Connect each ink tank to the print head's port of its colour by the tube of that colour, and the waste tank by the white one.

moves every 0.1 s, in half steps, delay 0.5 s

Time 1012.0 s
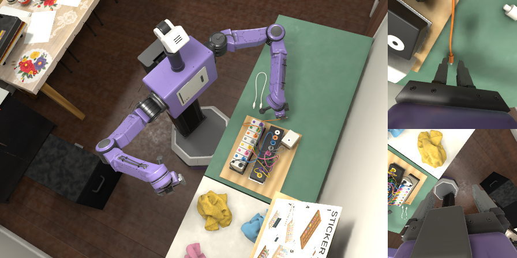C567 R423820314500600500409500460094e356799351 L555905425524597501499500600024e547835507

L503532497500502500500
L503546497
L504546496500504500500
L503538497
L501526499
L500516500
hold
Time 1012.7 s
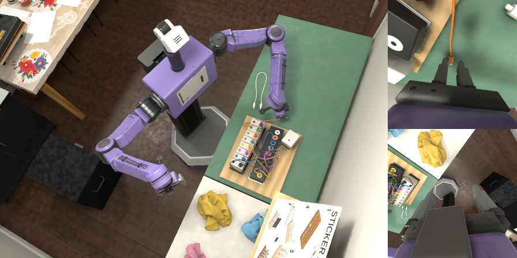C567 R423820314500600500409500460094e356799351 L556908425524597501500500600024e547837506

hold
L500502500500500500476
hold
hold
hold
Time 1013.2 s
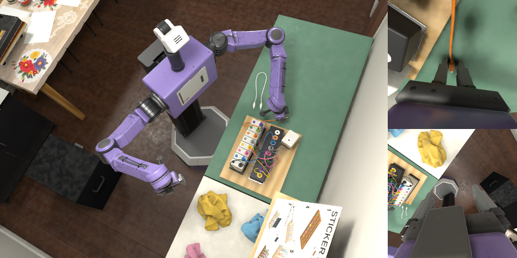C567 R423820314500600500409500460094e356799351 L556913424524597500501500600024e546839505

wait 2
L501474501
L501448501500498503500
L497428500499488517500
L490428501497476535500
L487438501495464548500
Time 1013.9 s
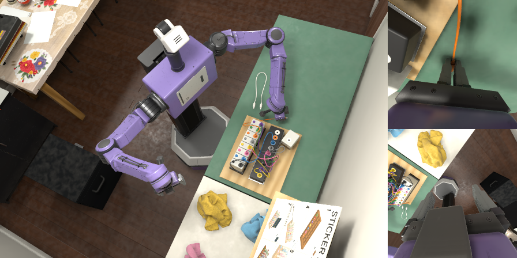C567 R423820314500600500409500460094e356799351 L556913424524597500501500600011e546839505

L486446499492458556500
L487452498490456560500
L486452497486456562500
L486452494482456560500e495512524
L486450494478456559500e491516535
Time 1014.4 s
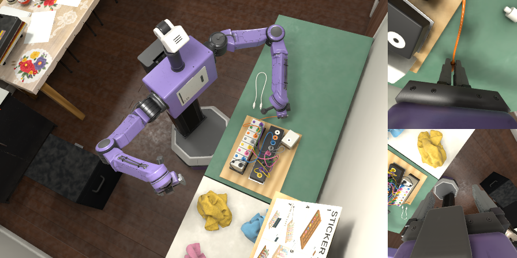C567 R423820314500600500409500460094e356799351 L555902424509600501489500599011e547835507

L489450494475456558500
L490448493472456555500
L495448491469456555500
L493446490467456552500
L499446487463456551500
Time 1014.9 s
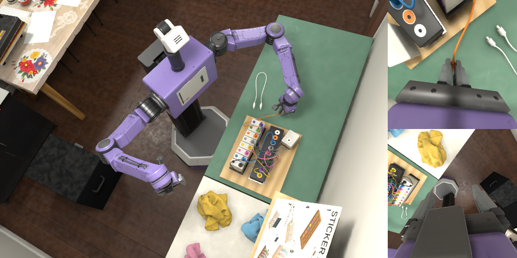C567 R423820314500600500409500460094e356799351 L553894424475596490464500593011e546836510

L499448484460456548500
L502462476456456546500
L504478469454456545500
L504498466452454542500
L506512468452454539500
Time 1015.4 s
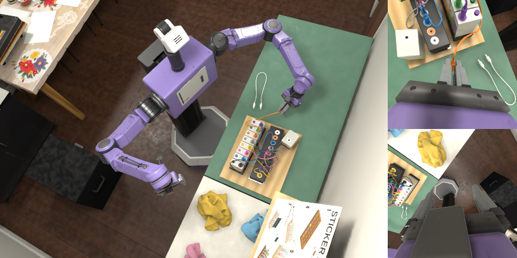C567 R423820314500600500409500460094e356799351 L551885422451579462439500579011e544838519

L504524472450456535500
L502534476454458529500
L501538480467468520500
L501538486
L499530490491490505500
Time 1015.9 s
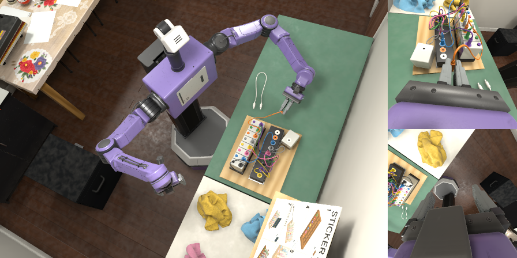C567 R423820314500600500409500460094e356799351 L552881417448548429420500559011e540840528

L499522493
L499514496
hold
hold
hold
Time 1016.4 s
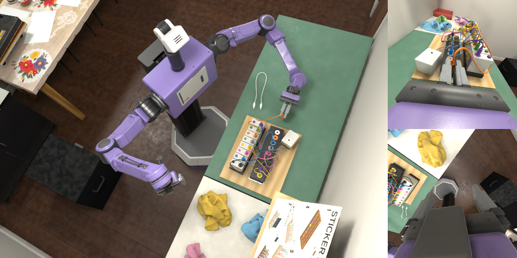C567 R423820314500600500409500460094e356799351 L552887413459525412410500543011e537845531

hold
hold
hold
L480498458
L462500418
L447504386e514550433
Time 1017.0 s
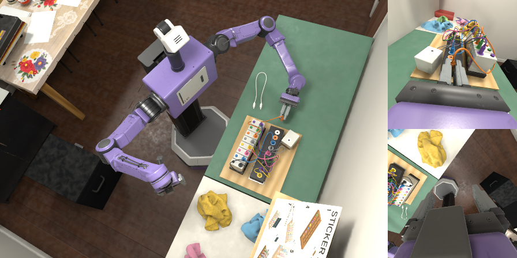C567 R423820314500600500409500460094e356799351 L552889413459524412409500542011e537846530

L447508383499500499500
L457516409
L471520439
L486522470
L493522487
L499518496
L499516499
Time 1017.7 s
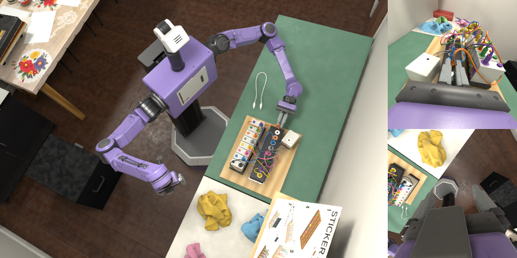C567 R423820313500600500408500460094e356799351 L545889397458524412410500543011e539853520

L500514500
L500514500
L500516500
L500516500503500500500
L500516500
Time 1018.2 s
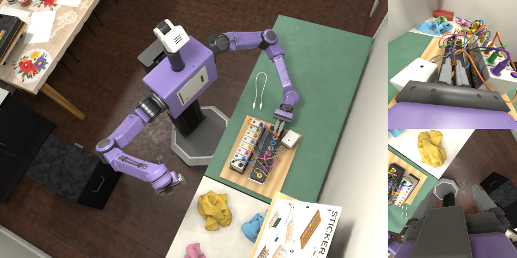C567 R423820314500600500409500460094e356799351 L542893392459524412410501543011e539856516

hold
hold
hold
hold
L501518501
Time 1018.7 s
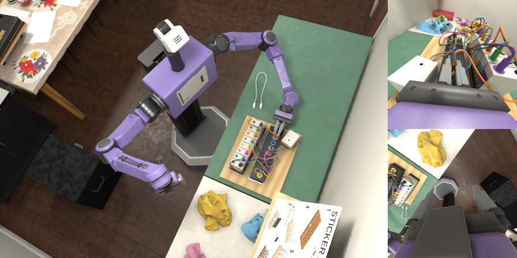C567 R422820314500600500408500460094e356799351 L542895392459523412410500543011e539857516

L501528501504500499500
L501534501506500497500
L501536501
hold
hold
L501528501
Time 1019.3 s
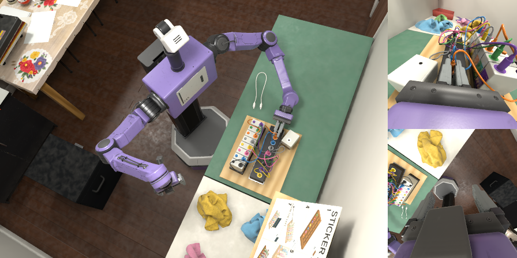C567 R422820314500600500409500460094e356799351 L542896392459524412410500543011e539857515

hold
hold
L501524501
L501514501504500499500
L501504501503500500500
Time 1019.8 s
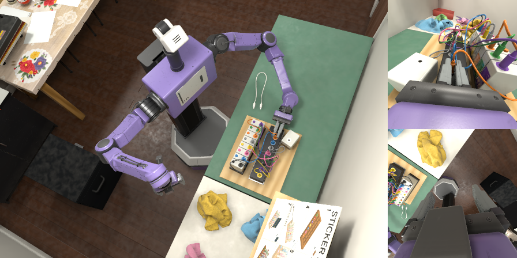C567 R422820314500600500409500460094e356799351 L542897392459524412410501543011e539858515

L503500503501500501500
L503498503
hold
L501496501500500500500
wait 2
L501496501500500500510
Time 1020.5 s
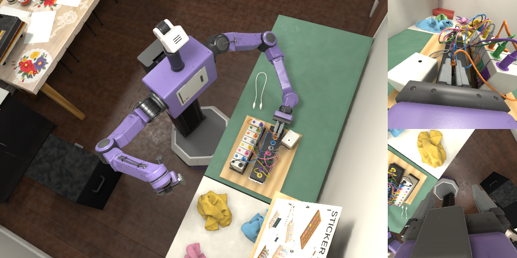C567 R423820314500600500409500460094e356799351 L542897391459524412410500543011e539858515

hold
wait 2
L506496516500500500503
L517484539
L524476559509494498500
L524474568526486493500
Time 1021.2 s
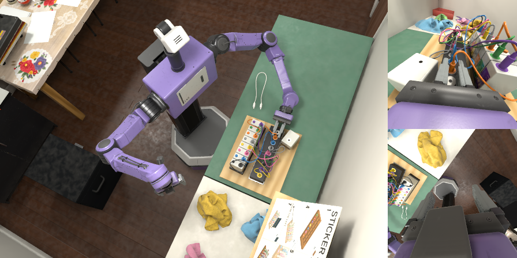C567 R423820314500600500409500460094e356799351 L542896392459524412410500543021e539857516

L517480563544476489500
L511486550558468490500
L505492541564462496500
L503492535565458500500
L501494534565454505500
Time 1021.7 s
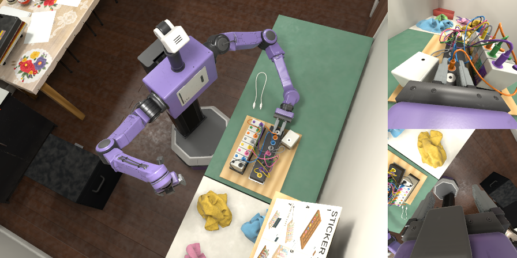C567 R423820314500600500409500460094e356799351 L545894398461527412409499541024e539853521

L501494534565452511500
L501494534564450517500
L499494534561448522500
L494494535558448528500
L493494537555446531500
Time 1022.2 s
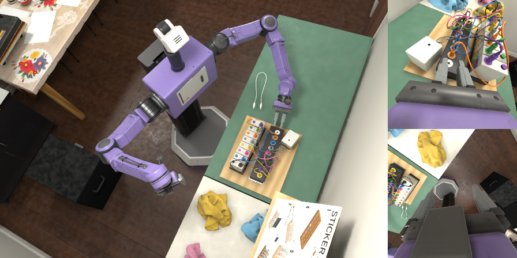C567 R423820314500600500408500460094e356799351 L545892406480561423402490518024e540838528

L487496536551446535500
L487498536547444536500
L483498535542444540500
L483498535538442541500
L480498535535440544500
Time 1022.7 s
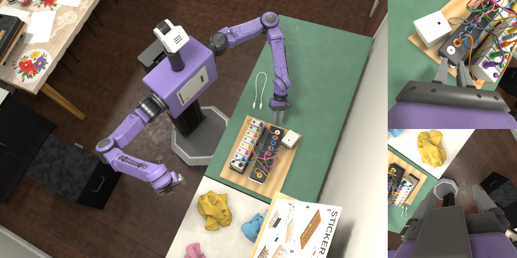C567 R423820314500600500409500460094e356799351 L545891412490583445404478485024e542833525

L480500532531438542500
L480500532528438542500
L479502530524436543500
L479504530521434543500
L480504529517432542500
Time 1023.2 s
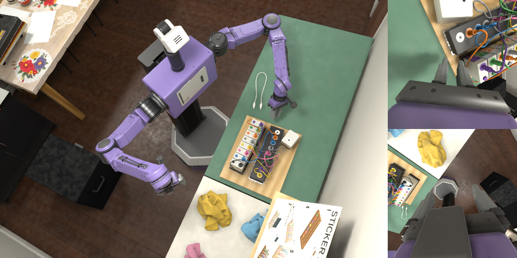C567 R423820314500600500409500460094e356799351 L542891419484592466424466445024e544832521

L480504529515432540500
L480506529513432537500
L482508528510430537500
L483508529508428536500
L483510529507426534500
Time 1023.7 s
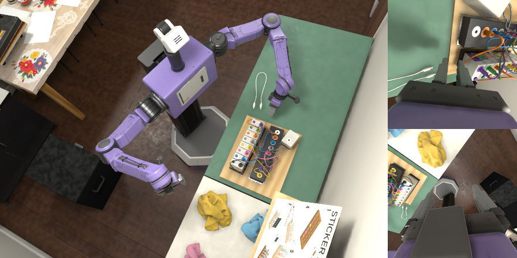C567 R423820314500600500409500460094e356799351 L538891425470591471469462413024e543832524

L485510531507426531500
L485512531507426531500
L485514531507424529500
L485516531507424529500
L486518532507424526500
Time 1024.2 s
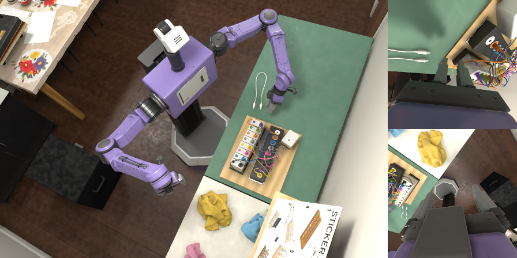C567 R423820314500600500409500460094e356799351 L535893430464585462519466408024e538832533

L486520532507424526500
L486522532507424526500e457480548
Re500498500 L487524533507424529500e459476541
L487526533506424530500
L486528535505434526500
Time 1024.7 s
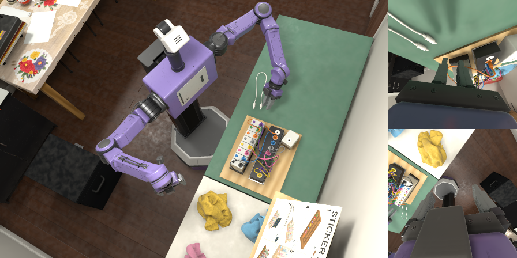C567 R423820314500600500409500460094e356799351 L532895435469581450561477424024e531830543

L486528532503450519500
L489524526501468513500
L491518519501482507500
L494512514
hold
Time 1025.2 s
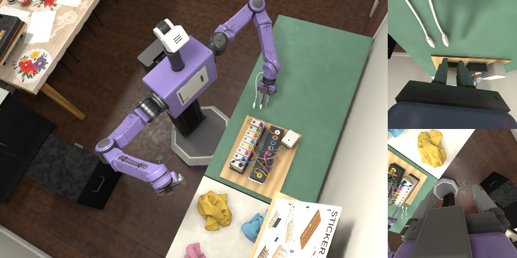C567 R423820314500600500408500460094e356799351 L530899441482579442592493462024e523826551

hold
hold
hold
hold
hold
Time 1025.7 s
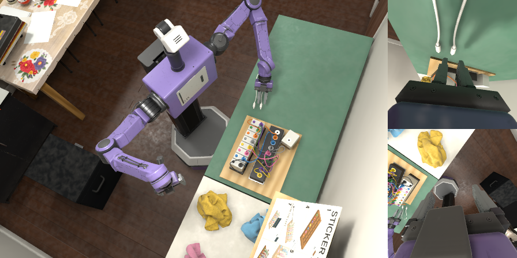C567 R423820314500600500409500460094e356799351 L528903446488579440598500480024e520824554

hold
L499518499
L499534499
L499546499
L501546499499500501500
L501538499
L501528499
hold
